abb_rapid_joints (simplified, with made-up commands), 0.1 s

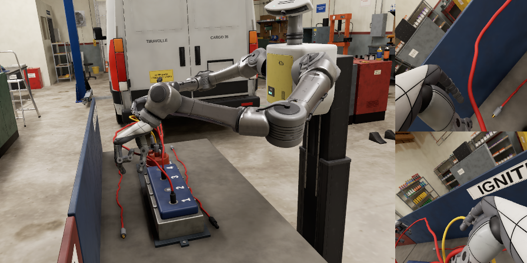R joints 39 63 -41 111 87 -22 64, 677 -162 266, -4 94 -35, 100 3 -2, 25, tips 14 25 133, 16 85 135, 6 47 81, -11 43 72. L joints 56 54 -46 93 47 -71 32, 777 328 222, 5 17 -98, -98 19 -2, 18, tips 15 -27 134, 17 -75 135, 7 -47 80, -11 -43 71. Torso joints 829. Base. Camera 807 1256 604, -24 -93 -29, -96 26 -5
T_ROB_R: MoveAbsJ [39.3,63.1,-41.2,111.0,86.7,-22.0,64.1], v10, fine, tool0;
T_ROB_R: g_MoveTo 24.8;
T_ROB_R: Set_thumb [14.5,25.1,133.1];
T_ROB_R: Set_index [16.0,85.0,134.9];
T_ROB_R: Set_middle [6.1,47.3,80.7];
T_ROB_R: Set_ring [-11.1,43.1,71.7];
T_ROB_L: MoveAbsJ [55.6,54.5,-46.4,93.2,46.8,-71.1,32.1], v10, fine, tool0;
T_ROB_L: g_MoveTo 17.9;
T_ROB_L: Set_thumb [14.7,-27.0,133.9];
T_ROB_L: Set_index [16.6,-74.8,135.3];
T_ROB_L: Set_middle [6.7,-47.5,79.9];
T_ROB_L: Set_ring [-10.6,-43.4,71.0];
Set_torso [828.5];
Set_base [0.0,0.0,0.0];

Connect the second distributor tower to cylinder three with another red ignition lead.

T_ROB_R: MoveAbsJ [37.0,59.2,-33.2,107.0,107.9,-26.5,45.5], v400, fine, tool0;
T_ROB_R: g_MoveTo 30.7;
T_ROB_R: Set_thumb [13.5,19.8,133.1];
T_ROB_R: Set_index [15.8,86.9,135.0];
T_ROB_R: Set_middle [6.1,47.4,80.7];
T_ROB_R: Set_ring [-11.1,43.2,71.7];
T_ROB_L: MoveAbsJ [55.6,54.5,-46.4,93.4,46.8,-71.2,32.2], v20, fine, tool0;
T_ROB_L: g_MoveTo 17.8;
T_ROB_L: Set_thumb [15.1,-27.1,133.9];
T_ROB_L: Set_index [16.4,-74.4,135.3];
T_ROB_L: Set_middle [6.5,-47.8,79.4];
T_ROB_L: Set_ring [-10.6,-43.3,71.1];
Set_base [0.0,0.1,0.0];
